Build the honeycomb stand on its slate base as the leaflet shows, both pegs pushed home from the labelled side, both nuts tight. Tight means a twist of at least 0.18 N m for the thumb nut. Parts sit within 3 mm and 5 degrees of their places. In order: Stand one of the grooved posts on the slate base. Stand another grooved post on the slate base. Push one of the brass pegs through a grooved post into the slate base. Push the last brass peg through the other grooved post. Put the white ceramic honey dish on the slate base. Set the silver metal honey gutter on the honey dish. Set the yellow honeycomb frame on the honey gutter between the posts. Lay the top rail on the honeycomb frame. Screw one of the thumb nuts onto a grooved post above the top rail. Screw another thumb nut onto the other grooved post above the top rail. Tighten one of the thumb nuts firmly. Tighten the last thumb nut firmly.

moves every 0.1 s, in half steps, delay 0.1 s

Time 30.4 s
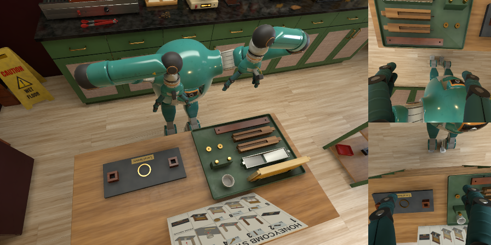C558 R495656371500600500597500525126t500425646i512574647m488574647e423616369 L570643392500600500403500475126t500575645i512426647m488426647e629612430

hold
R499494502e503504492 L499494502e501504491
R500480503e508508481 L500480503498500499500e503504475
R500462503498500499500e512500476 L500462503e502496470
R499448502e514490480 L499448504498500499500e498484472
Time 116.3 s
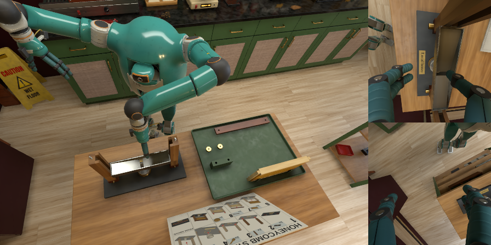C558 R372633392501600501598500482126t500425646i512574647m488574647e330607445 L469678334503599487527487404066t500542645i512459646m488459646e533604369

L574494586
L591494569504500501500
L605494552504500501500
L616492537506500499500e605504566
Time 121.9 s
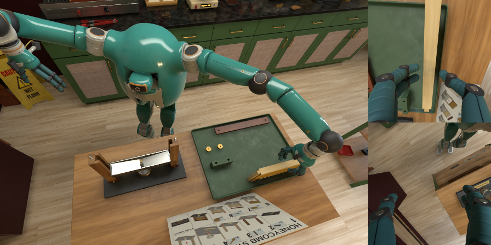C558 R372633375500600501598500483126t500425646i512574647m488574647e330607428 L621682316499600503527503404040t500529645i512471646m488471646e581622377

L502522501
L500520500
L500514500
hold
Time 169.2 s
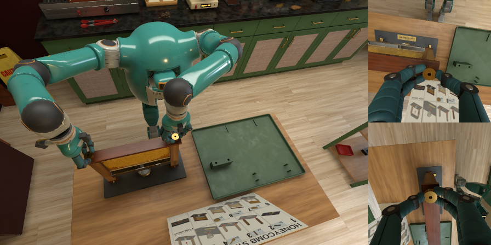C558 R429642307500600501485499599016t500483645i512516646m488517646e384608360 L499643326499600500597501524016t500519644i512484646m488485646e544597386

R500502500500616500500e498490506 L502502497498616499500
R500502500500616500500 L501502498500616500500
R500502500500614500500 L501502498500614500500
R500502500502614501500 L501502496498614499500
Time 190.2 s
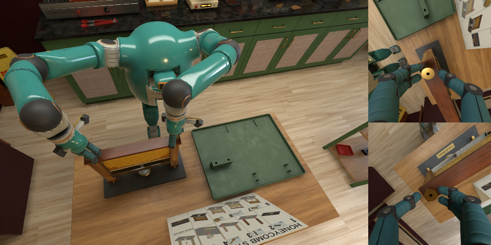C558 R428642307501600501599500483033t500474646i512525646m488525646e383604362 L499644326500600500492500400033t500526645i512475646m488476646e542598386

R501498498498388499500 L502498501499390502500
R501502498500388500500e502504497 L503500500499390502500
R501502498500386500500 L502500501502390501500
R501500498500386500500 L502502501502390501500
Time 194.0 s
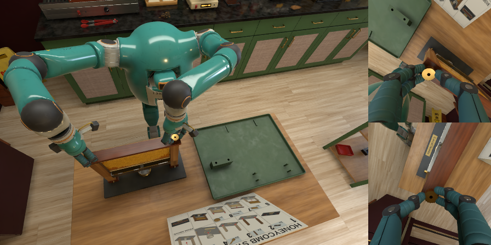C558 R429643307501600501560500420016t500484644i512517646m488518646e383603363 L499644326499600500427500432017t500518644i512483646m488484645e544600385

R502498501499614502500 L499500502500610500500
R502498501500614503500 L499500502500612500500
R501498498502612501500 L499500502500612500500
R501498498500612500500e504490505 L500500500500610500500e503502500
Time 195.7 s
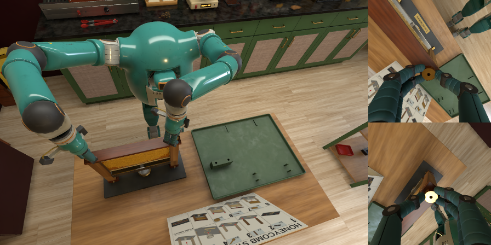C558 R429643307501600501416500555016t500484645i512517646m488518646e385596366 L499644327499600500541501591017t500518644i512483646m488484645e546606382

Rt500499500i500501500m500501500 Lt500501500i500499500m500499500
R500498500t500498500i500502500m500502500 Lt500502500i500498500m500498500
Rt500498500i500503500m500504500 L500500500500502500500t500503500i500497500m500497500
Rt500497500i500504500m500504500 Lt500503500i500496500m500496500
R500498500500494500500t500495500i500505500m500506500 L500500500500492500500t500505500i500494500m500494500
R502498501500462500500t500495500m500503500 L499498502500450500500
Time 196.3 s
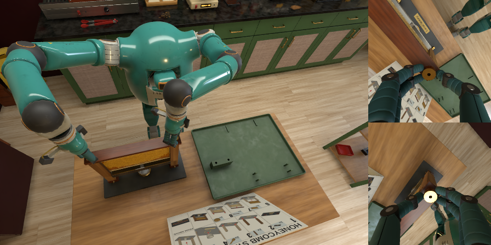C558 R429643307501600501416500555024t500479645i512520646m488522646e385596366 L499644327499600500542501591024t500522645i512480646m488480646e546606382

R500498503500424500500i500503500 L497496500500406500500t500503501m500497501
R499498502500406500500 L498496499500386500500
R499498502500404497500e496504499 L497496500500382500500
R499498502501404498500 L497498500502380501500
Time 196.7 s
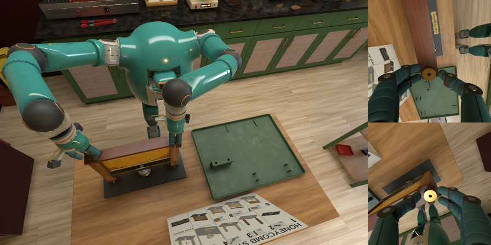C558 R429642307500600501401500512033t500474645i512524646m488525646e385598365 L499644327500600500487500599033t500526645i512475646m488475647e545605383

R500498503500402500500 L498498499502380501500
R502498501498402499500 L498496499499382502500
R499500502498404499500 L500498497500382500500e498484510
R497500500500404500500 L500500497500382500500m500499500
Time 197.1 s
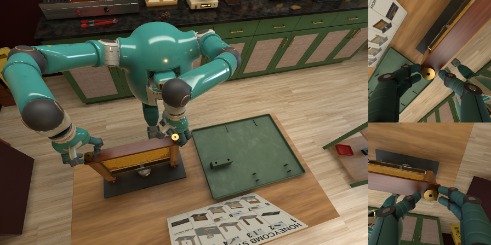C558 R429642307501600501418501443033t500474645i512525646m488525646e384599364 L498643327499600500415500553034t500526646i512475646m488475647e544603383

R497498500500402500500 L500498497500380500500
R498502499500404500500e498504499 L501500498500380500500
R500500500500404500500 L501500498500380500500
R499498502500402500500 L500500500500382500500
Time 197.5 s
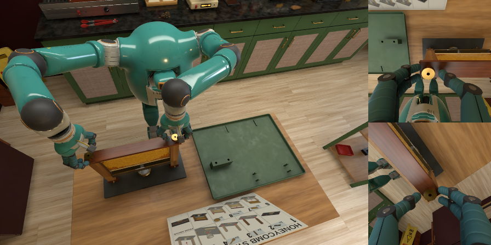C558 R429642307501600501475501403033t500474645i512525646m488525646e383601364 L499643326500600500405500468034t500526646i512475646m488475647e543601385

R499498502500402497500 L500498500499382502500
R497500500500404497500e497508498 L501500498499380502500
R498502499500404500500 L503500500502380501500
R500502497500402500500 L503500500502382501500
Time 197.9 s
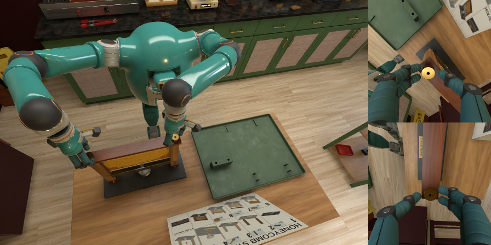C558 R428642308501600501545500411033t500474645i512525646m488525646e383603363 L499644326500600500464499407034t500526646i512475646m488475647e543598386

R500506497500402500500e500506497 L503506500502382501500
R498502499498404499500 L503502500500380500500
R500500500498410499500 L502500501500388500500e496482509
R500500500500442500500 L500498503500430500500
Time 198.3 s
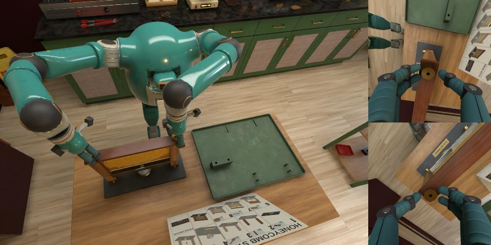C558 R428642307501600501592499462033t500474645i512525646m488525646e383604363 L499644326500600500549500413034t500526646i512475646m488475647e543596386

L500500500500474500500
hold
L500500500
hold
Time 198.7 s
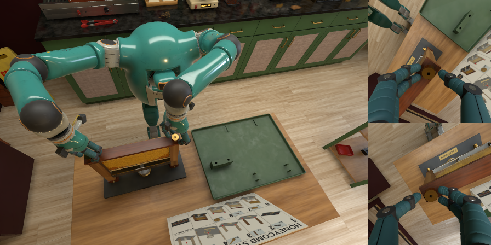C558 R428643307501600501599499487033t500474645i512525646m488525646e383605362 L499644326500600500574500432034t500526646i512475646m488475647e542594388

hold
Rt500504500i500497500m500497500 L500500503t500495500i500504500m500505500
R500500497t500510500i500490500m500489500 Lt500489500i500511500m500511500
Rt500507498i500495499m500495499 L500500503t500492498i500506499m500507499
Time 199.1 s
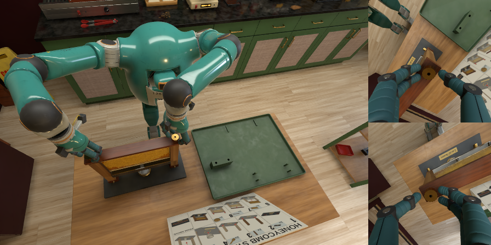C558 R428642307501600501599499486032t500475645i512524646m488524646e383605362 L499644326500600500573500432033t500525646i512475646m488475647e542594388

Rt500502500i500498500m500499500 Lt500497500i500502500m500503500
Rt500502500i500498500m500499500 Lt500495499i500502500m500504499
R499500502500508500500t500514495i500488497m500489497 L500500500500508500500t500483494i500512497m500513496
R499500502500544500500t500525489i500480493m500480493 L500500500500548500500t500472486i500521492m500522491
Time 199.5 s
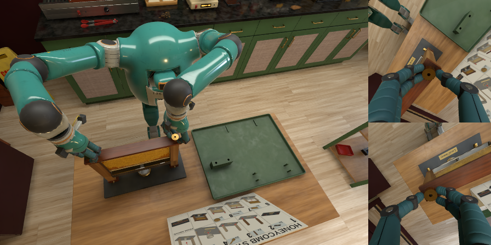C558 R428643307501600501599499486022t500480645i512520646m488519646e383605362 L499644327500600500573500432021t500520646i512481646m488481647e543594388

R499500502500584500500t500521490i500482493m500483494 L498500499500590500500t500468482i500524489m500526488
R500500503500604500500t500521490i500482493e498490506 L500500497500612500500t500471484i500522490m500524489
R500500503500608503500 L498500499498616499500
R500500503502608501500t500522489i500481492m500483493 L498500499498616499500t500472485m500524490
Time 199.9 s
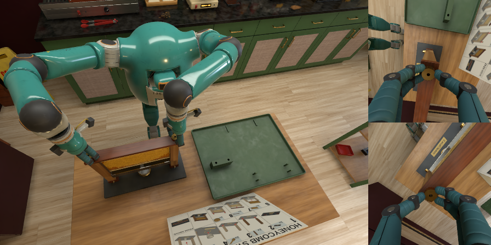C558 R428643307501600501580499440017t500483645i512518646m488517646e382604363 L499644326499600500527500404017t500517645i512483646m488483646e543597387

R500500503500608500500t500521490i500482493e501486506 L498500499500616500500
R500498503500610500500m500484494 L498500499500616500500
R500498503502610501500t500522490i500481493m500483494 L498500499498616499500
R502500501502608501500t500521490i500482493m500484494 L497500500498616499500
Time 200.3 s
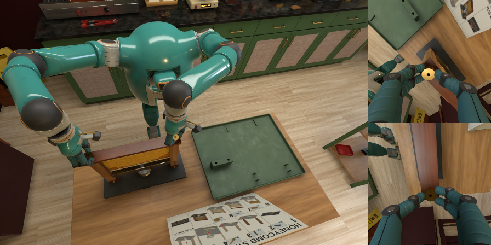C558 R428643308501600501512501401017t500483645i512518646m488516646e383602364 L499644326499600500445500417017t500517645i512483646m488483646e543600385

R502500501502608501500 L497500500498616499500
R502498501500608500500e505486503 L497500500500616500500
R502498501500608500500 L497500500500616500500t500474487i500520492m500522491
R502500501500610500500 L496500502500616500500t500480491i500515494m500517493
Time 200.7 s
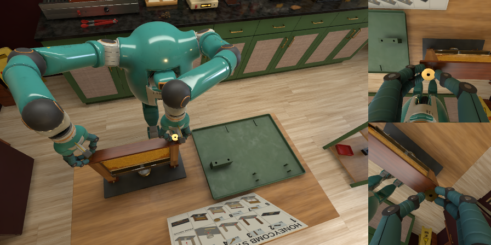C558 R429643308501600501437502422017t500483645i512518646m488516646e383600365 L499644326500600500401500487017t500517645i512483646m488483646e544602384

R503498500502606501500 L496500502500614500500t500479490i500516494m500518493
R501498498502590501500t500524489i500480492m500482493e509488501 L496500502500598500500t500476489i500518493m500520492
R500498500500574500500t500526486i500477490m500479491 L497500500499580502500t500473486i500521491m500523490
R500498500500560500500t500529484i500475489m500477490 L497500500499564502500t500472485i500522490m500524489
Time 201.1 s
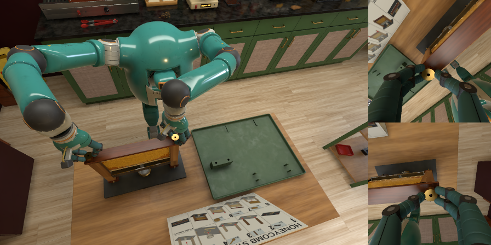C558 R430643308501600501401501485017t500483645i512518646m488516646e384598365 L498644327500600500421500562017t500517645i512483646m488482646e544604383

R500498500500546500500 L497500500500550500500
R500498500500526500500 L496500499500528500500m500523490
Rm500479490
hold
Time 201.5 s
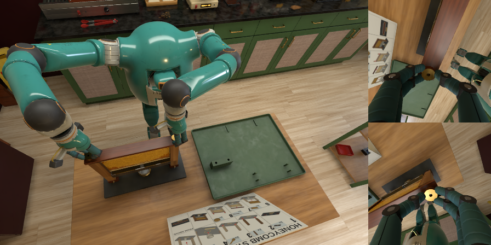C558 R430643308501600501402500518016t500483644i512518646m488515646e384597365 L499644327500600500448500585017t500517645i512483646m488483646e544605383

hold
R500498500500546500500 L497500500500538500500
R498498499500582500500e504488505 L497500500500570500500
R498498499500562500500 L497500500500554500500
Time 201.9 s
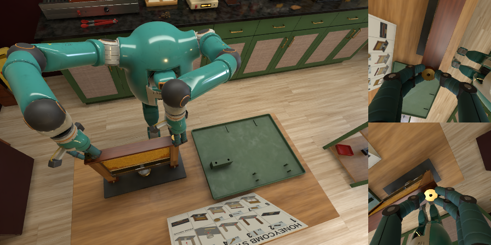C558 R430643307501600501405500531016t500483644i512518646m488515646e384597365 L499644327500600500457500590017t500517645i512483646m488483646e545605383

R499498502500524500500
hold
hold
Rt500523489i500481492m500484493 L497498500499502502500t500478490i500516494m500518493
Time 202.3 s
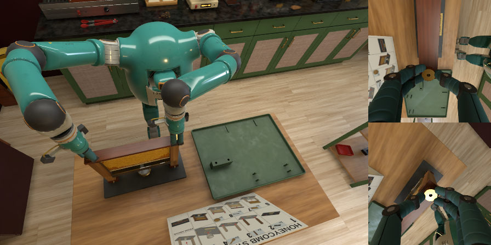C558 R430643307501600501416500554016t500483644i512518646m488515646e385596366 L499644327500600500479500598016t500517645i512484645m488483646e545606383

R499498502501504498500t500508497i500493498m500494498 Lt500492497i500506498m500506498
Rt500499500i500501500m500501500 L497500500t500501500i500499500m500499500
Rt500498500i500502500m500502500 Lt500502500i500498500m500498500
R500500500t500497500i500503500m500503500 Lt500503500i500497500m500497500
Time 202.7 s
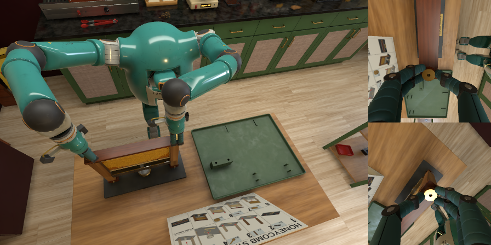C558 R430643307501600501417500555019t500482645i512519646m488517646e385596366 L498644327500600499479500598019t500519645i512483646m488482647e545606383

Rt500497500i500503500m500504500 L497498500t500504500i500496500m500497500
R498494499t500488500i500512500m500513501 L498494499t500512500i500488500m500489499
R499486502t500487500i500512500m500513500 L499486502t500513500i500487500m500485499
R498476506i500509500m500511500 L501476506m500490500
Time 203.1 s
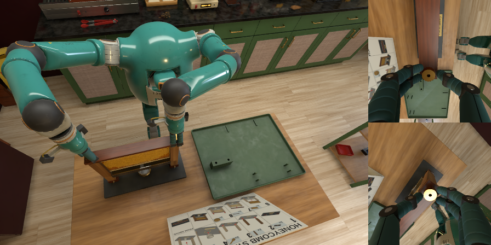C558 R429642307501600501417500556030t500476645i512524647m488522646e385596366 L498644327499600499480500598030t500524645i512478646m488476647e545605383

R493468510 L504468512i500494500m500496500e499476509
R482464522 L505464528e513462519
R471464534 L506464543e529460525
R461470549 L510468563e548468526
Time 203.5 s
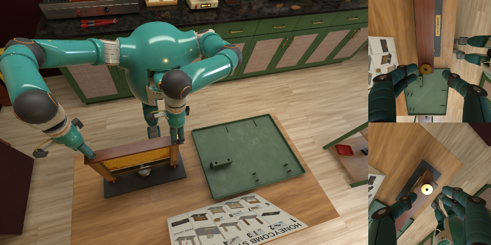C558 R428636310501600501417501556049t500466645i512533647m488532646e384594368 L499637330500600499480500598050t500534645i512468646m488466646e545600385

R453474557 L512472574e555464533
R454478556 L511478571e548462536
R460478550 L510478563e537470531
R470486535 L507486546503500500500e525484520
